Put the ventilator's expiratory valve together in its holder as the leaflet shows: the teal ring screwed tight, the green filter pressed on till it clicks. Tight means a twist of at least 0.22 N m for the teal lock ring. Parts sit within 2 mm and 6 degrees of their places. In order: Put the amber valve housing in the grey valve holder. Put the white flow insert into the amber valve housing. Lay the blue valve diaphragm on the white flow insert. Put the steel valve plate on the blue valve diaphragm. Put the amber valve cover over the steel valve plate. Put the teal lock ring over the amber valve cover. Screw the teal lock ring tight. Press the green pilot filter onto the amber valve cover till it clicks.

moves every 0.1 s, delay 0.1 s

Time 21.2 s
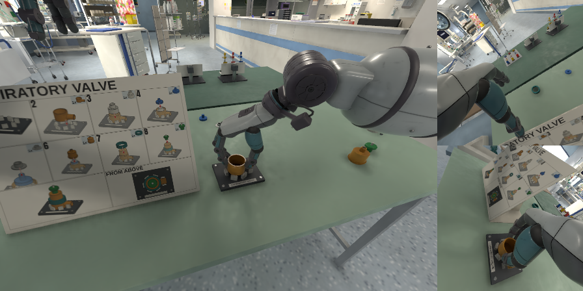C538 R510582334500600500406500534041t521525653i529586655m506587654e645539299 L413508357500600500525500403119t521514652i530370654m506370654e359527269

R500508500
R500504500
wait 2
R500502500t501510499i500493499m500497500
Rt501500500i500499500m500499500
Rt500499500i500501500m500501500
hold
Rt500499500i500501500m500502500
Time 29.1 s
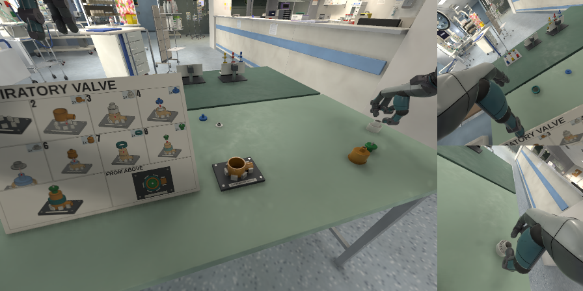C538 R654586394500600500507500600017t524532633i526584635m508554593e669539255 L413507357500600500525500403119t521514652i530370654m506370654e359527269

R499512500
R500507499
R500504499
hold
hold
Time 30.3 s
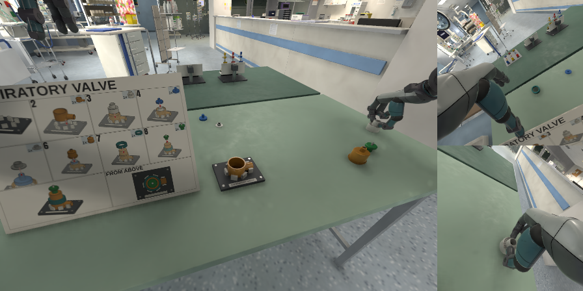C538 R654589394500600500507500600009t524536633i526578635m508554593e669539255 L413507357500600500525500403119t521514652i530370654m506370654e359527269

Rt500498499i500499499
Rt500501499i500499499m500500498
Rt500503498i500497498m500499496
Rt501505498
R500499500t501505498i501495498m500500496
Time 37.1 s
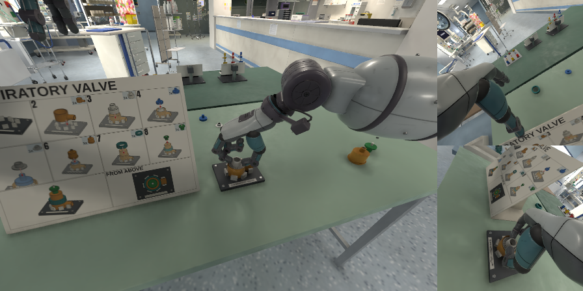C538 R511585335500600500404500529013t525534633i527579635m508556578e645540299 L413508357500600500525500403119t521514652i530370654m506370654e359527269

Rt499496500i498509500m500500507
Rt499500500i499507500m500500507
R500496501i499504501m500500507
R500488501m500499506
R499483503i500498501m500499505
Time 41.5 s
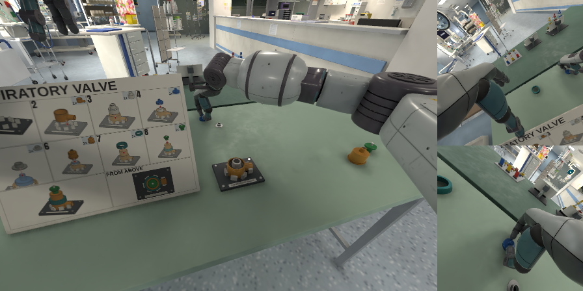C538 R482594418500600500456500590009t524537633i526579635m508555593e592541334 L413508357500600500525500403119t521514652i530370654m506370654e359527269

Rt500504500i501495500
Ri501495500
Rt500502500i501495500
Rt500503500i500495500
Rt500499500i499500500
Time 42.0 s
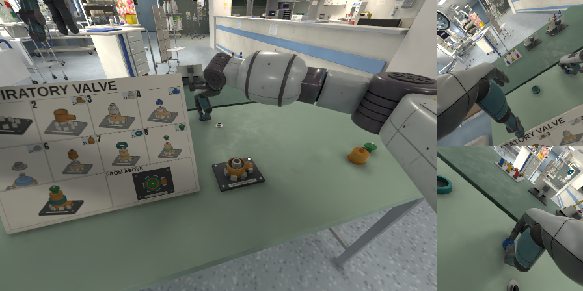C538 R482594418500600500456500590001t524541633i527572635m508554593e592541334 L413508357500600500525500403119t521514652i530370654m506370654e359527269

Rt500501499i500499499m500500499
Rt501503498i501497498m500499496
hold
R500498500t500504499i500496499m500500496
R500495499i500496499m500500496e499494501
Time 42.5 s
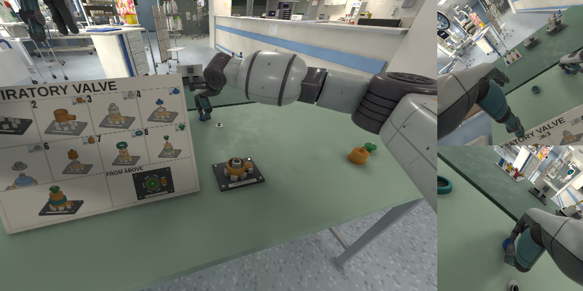C538 R482594418500600500456500590000t525542633i527571635m508554589e592541334 L413508357500600500525500403119t521514652i530370654m506370654e359527269

R500492499m500500496
R501489496t501504499i501496498m500500496
R504481489500498500500m500500496
R508475479500496500500
R513477465500491500500t500504499m500500496e530490488
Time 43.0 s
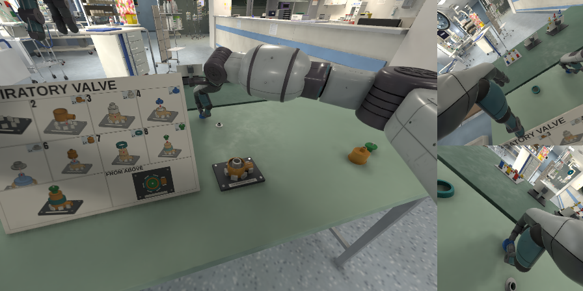C538 R483587415500600500455500589000t524542633i527570635m509554583e596537333 L413508357500600500525500403119t521514652i530370654m506370654e359527269

R517484453500486500500e538494484
R519489447499483500500e541497481
R520492445498483500500m500501498e541500479
R519492445498483500500e539499478
R519494445498482500500e536501478
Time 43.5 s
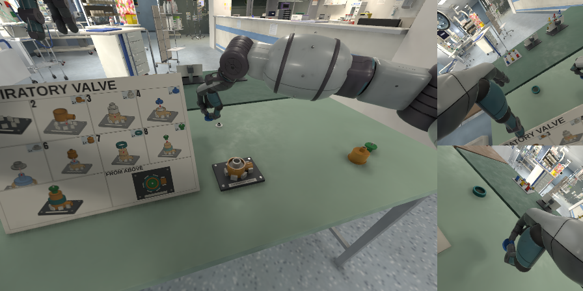C538 R493580387500600501431499573000t524543633i527570635m509555579e617535323 L413508357500600500525500403119t521514652i530370654m506370654e359527269

R519493446498482500500e535500477
R520494445498483500500e532502477
R520493445498483500500e531501476
R520493445498482500500e529502476
R519493446498482500500e527499476
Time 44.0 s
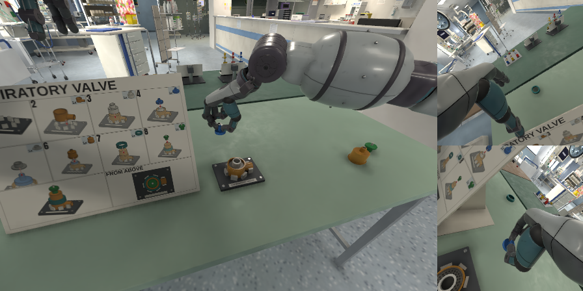C538 R503576358500600502412499548000t524543633i527570635m509555579e634536310 L413508357500600500525500403119t521514652i530370654m506370654e359527269

R519495447498483500500
R516499454498487500500
R513506464498491500500
R508509478
R504510489
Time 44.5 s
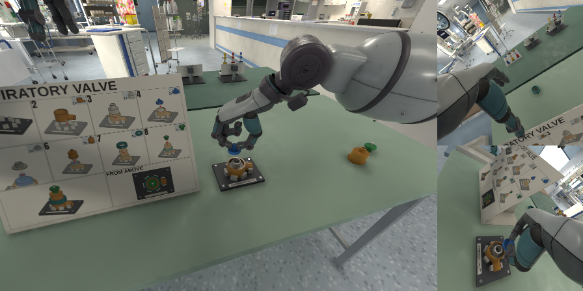C538 R510576338500600501404499529000t524543633i527570635m509555579e644537300 L413508357500600500525500403119t521514652i530370654m506370654e359527269

R501508496
hold
R500501500
hold
hold
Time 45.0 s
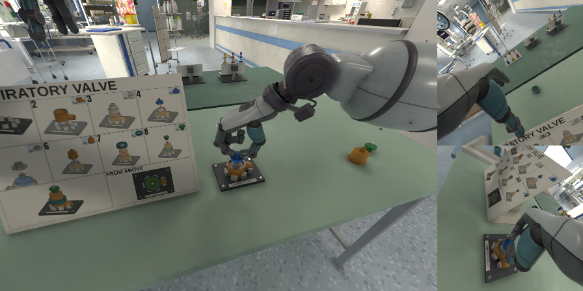C538 R510579336500600500404500529000t524543633i527570635m509555579e644538299 L413508357500600500525500403119t521514652i530370654m506370654e359527269

R500502499
R500504498
R500506498
R500505499
R500504500
R501504501
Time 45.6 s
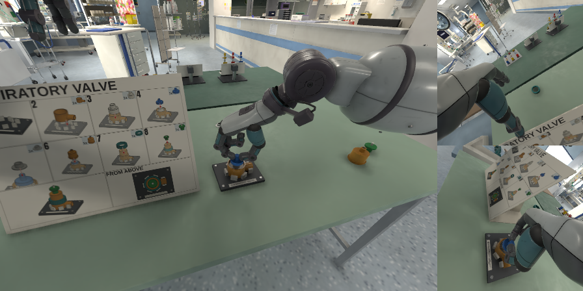C538 R510581335500600500404500529000t524543633i527570635m509555579e645539299 L413508357500600500525500403119t521514652i530370654m506370654e359527269

R501504501
R500503500
hold
hold
hold
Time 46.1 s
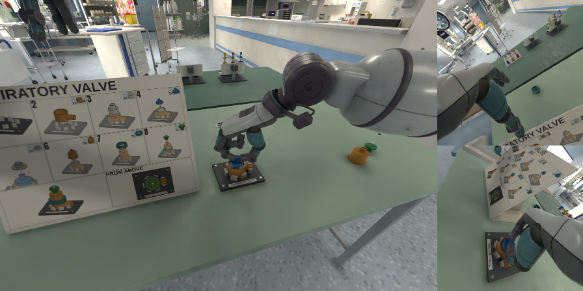C538 R511582335500600500404500529000t524542633i527570635m509555579e645539299 L413508357500600500525500403119t521514652i530370654m506370654e359527269

Rt501502499i500498499
Rt501500500i500499500
Rt500499500i500501500
Rt500499500
Rt500499500i500502500
Rt500499500
Rt500495500i499506500m500500501
Rt500491500i498512500m500499507
Rt500489500i497517500m500498509
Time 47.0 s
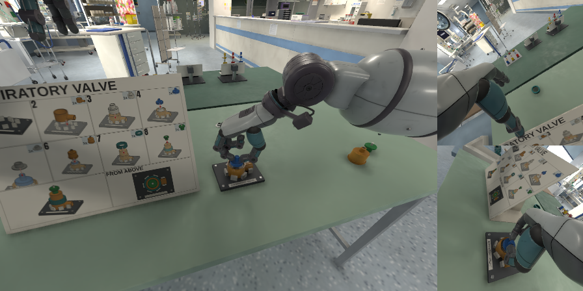C538 R511582335500600500404500529008t524537633i527576635m509555581e645539299 L413508357500600500525500403119t521514652i530370654m506370654e359527269

Rt500490500i497519499m500499509
Ri499511500m500500507
Ri500501500m500501505
R500497500t501500500
R500491500i500496500
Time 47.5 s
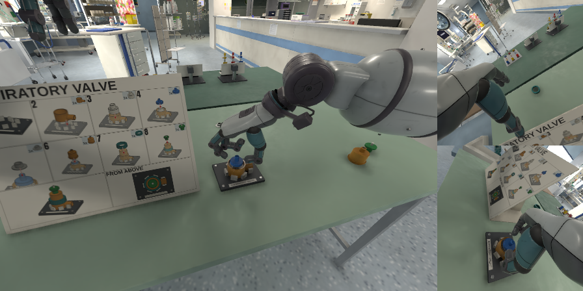C538 R511582335500600500404500529024t524527633i525591635m509554592e645539299 L413508357500600500525500403119t521514652i530370654m506370654e359527269

R500487500m500500501e498491501
R500485500e499493501
R500485503e497493502
R499487508e496495504
R497489519500503500500
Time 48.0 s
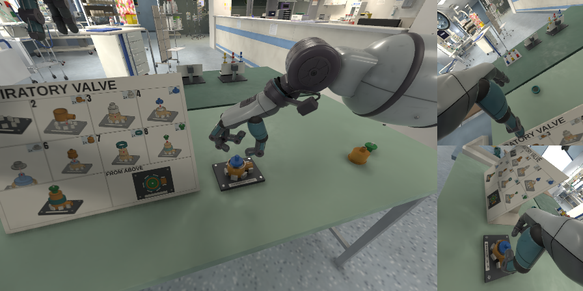C538 R510575337500600500404500529023t525528633i525589635m509554593e644536300 L413508357500600500525500403119t521514652i530370654m506370654e359527269

R495494532500510500500
R493496546500517500500
R492499557500522500500e481496519
R491500563501525499500e477494522
R491500565501526499500e475495523
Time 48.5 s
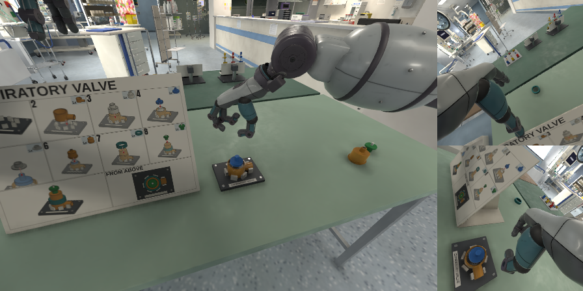C538 R507573361500600499418501557023t525528633i525589635m509554593e635534308 L413508357500600500525500403119t521514652i530370654m506370654e359527269

R490501565502526500500e471495524
R491501566502526500500e469495524
R491505564502526499500e467496524
R491514562502526499500e465501524
R492524550502523499500e471505519
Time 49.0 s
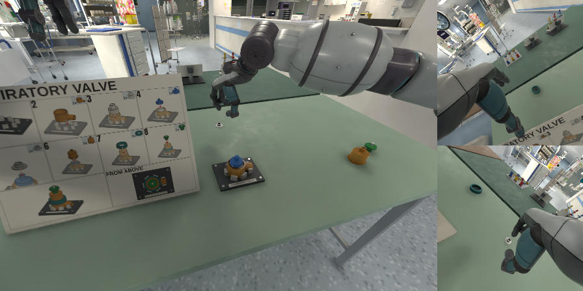C538 R502576397500600498455502590023t525528633i525589635m509554593e619532322 L413508357500600500525500403119t521514652i530370654m506370654e359527269

R496533533502518499500
R498531516503512500500
R500524506
R500514501
R500507500
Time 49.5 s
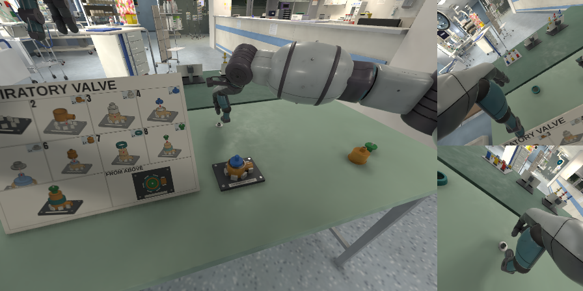C538 R501588404500600500469500595023t525528633i525589635m509554593e613537325 L413507357500600500525500403119t521514652i530370654m506370654e359527269

hold
hold
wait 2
R498505501
R496510501
R496514501
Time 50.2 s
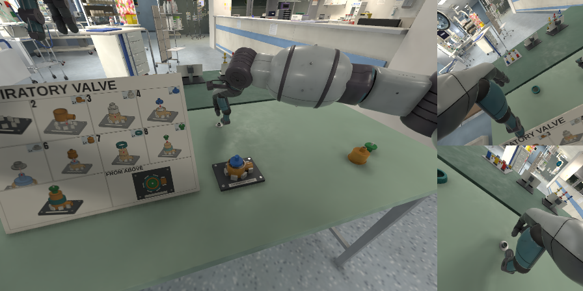C538 R501589404500600500468500595023t525528633i525589635m509554593e612539326 L413507357500600500525500403119t521514652i530370654m506370654e359527269

R497515501
R498514501e498502501
R499511500
R500506500
hold
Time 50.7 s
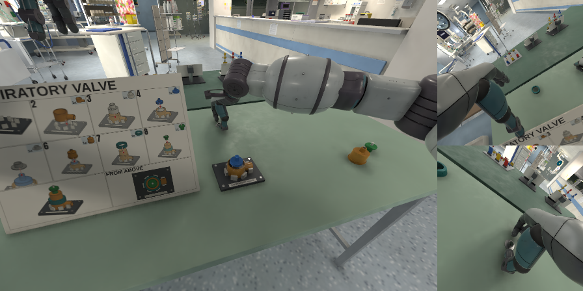C538 R499596404500600500468500595023t525528633i525589634m509554593e611540326 L413508357500600500525500403119t521514652i530370654m506370654e359527269

R501502500i500500501
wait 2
Rt499503500i500497501
Rt499505500i500495500
hold
Rt500503500i500495500
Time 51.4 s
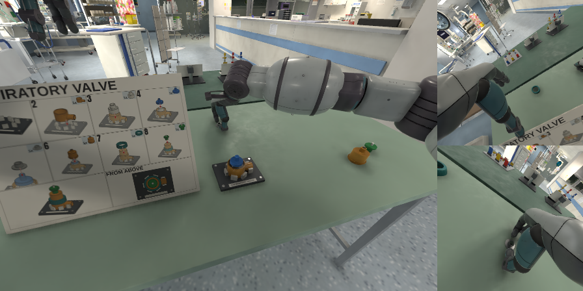C538 R500596404500600501468499595017t524532633i525585635m509554593e612541326 L413508357500600500525500403119t521514652i530370654m506370654e359527269

Ri500496501
Rt500501500i500496501
Rt500502500i500496501
Rt500503500i500495500
Rt500504500i500495500
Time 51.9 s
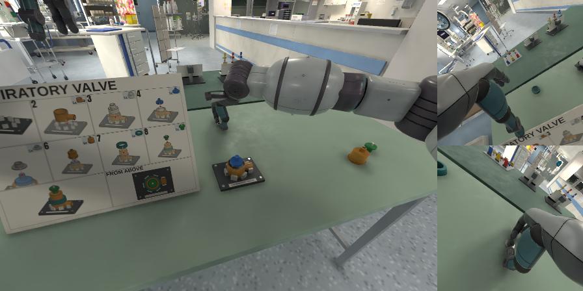C538 R500596404500600501469499595011t524535633i526578635m509554593e612541326 L413508357500600500525500403119t521514652i530370654m506370654e359527269

Ri500495500
Rt500500499i500499500
Rt501502498i501497498m500500498
Rt501504498i501496498m500499496
Rt501505498
R499501500m500500496
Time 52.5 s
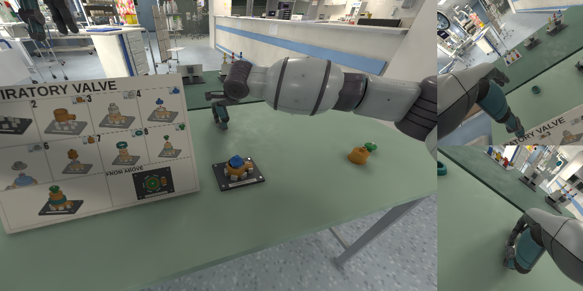C538 R500596404500600500469499595010t524535633i527577635m509554590e612541326 L413508357500600500525500403119t521514652i530370654m506370654e359527269

R499498500m500500496
R500494499m500500496
R500490498t500506498i501494498m500500496
R501483493500498500500t500504499i500495498m500500496
R502472485500495500500t500502499i500497499
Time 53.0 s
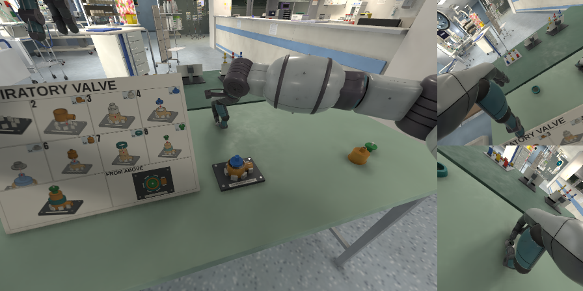C538 R500592403500600500468500595009t524536633i526578635m509554584e612539325 L413508357500600500525500403119t521514652i530370654m506370654e359527269

R505468470500488500500m500501498e520487488
R508472453499480500500m500501500e530488481
R511480441499475500500t500503499i501496499e536494476
R511484437499473500500t500504499i501495498m500501499e537499474
R511487436498472500500m500501498e534499474
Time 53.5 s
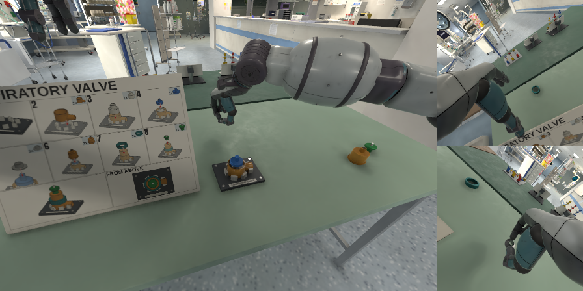C538 R503580382500600501441499581010t524535633i526577636m509555582e627535316 L413508357500600500525500403119t521514652i530370654m506370654e359527269

R510487436498472500500t501505498i501494497m500501497e530498475
R510487436498472500500t501506497e529499475
R511487436498472500500e524499477
R510491441498475500500e522501479
R508498450498481500500e515502484
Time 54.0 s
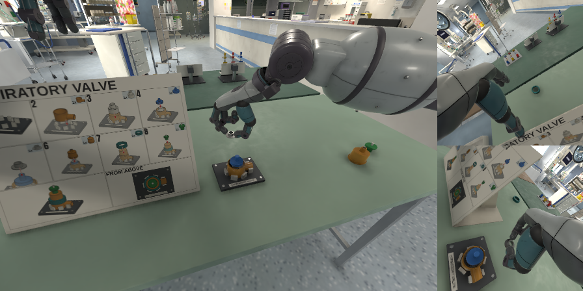C538 R509573349500600502410499543010t524535634i527577635m509556579e641534303 L413507357500600500525500403119t521514652i530370654m506370654e359527269

R505504465497487500500
R503508480
R502509491
R501506497t500505498i501495498m500500499
R500503499t500503499i500497499
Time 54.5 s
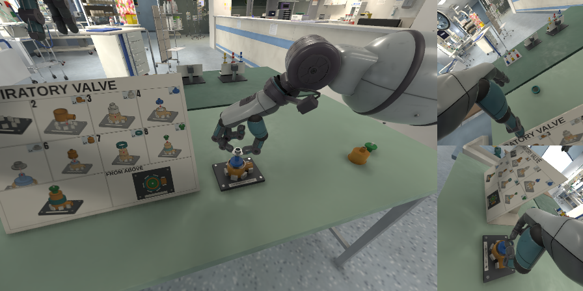C538 R511576335500600500404500529010t524535634i527577635m509556579e644536299 L413508357500600500525500403119t521514652i530370654m506370654e359527269

Rm500500502
Rm500499504
hold
Rm500499503
hold
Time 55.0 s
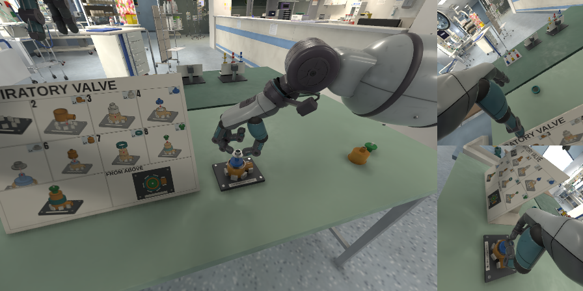C538 R511576335500600500404500529010t524535634i526577636m509555583e644536299 L413508357500600500525500403119t521514652i530370654m506370654e359527269

hold
R499502500
R498504500
R499505500
R500505500
R500504500
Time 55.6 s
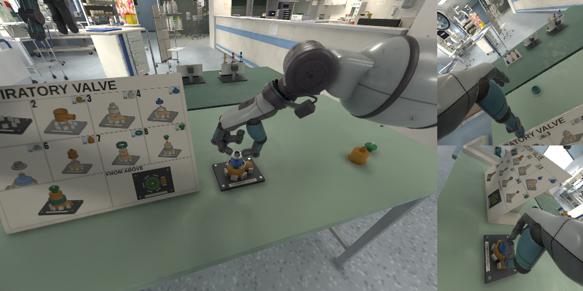C538 R510578335500600500404500529010t524535634i526577636m509554583e644537300 L413508357500600500525500403119t521514652i530370654m506370654e359527269

R500503500
R500502500
hold
hold
hold
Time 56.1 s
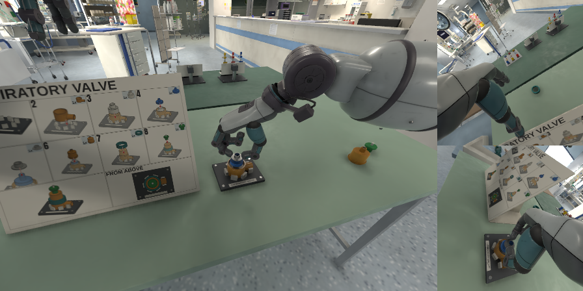C538 R510579335500600500404500529010t524535634i526577636m509554583e644537299 L413508357500600500525500403119t521514652i530370654m506370654e359527269

R500503500
R500505500
R500506500
R500505500
R500504500
hold
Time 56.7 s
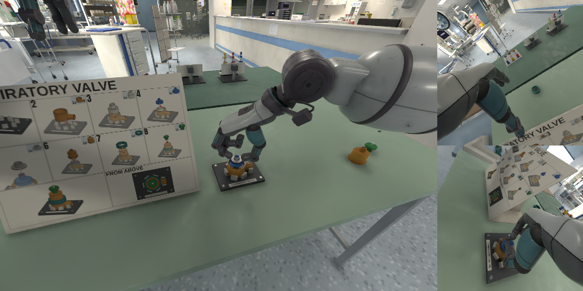C538 R510581335500600500404500529010t524535634i526577636m509554583e644538299 L413508357500600500525500403119t521514652i530370654m506370654e359527269

R500501500
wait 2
Rt500501499i500498499
Rt500501500i500499500
Rt500499500i500501500
hold
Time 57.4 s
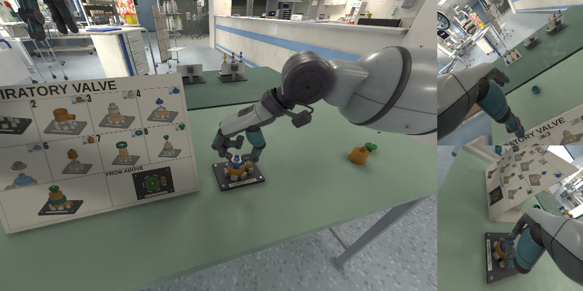C538 R510582335500600500404500529010t524535634i526577636m509554583e644538299 L413508357500600500525500403119t521514652i530370654m506370654e359527269

Rt500498500i500502500
Rt500498500i500502500
Rt500495500i499507500
Rt500493500i498512500m500500505
Ri499509500m500500507
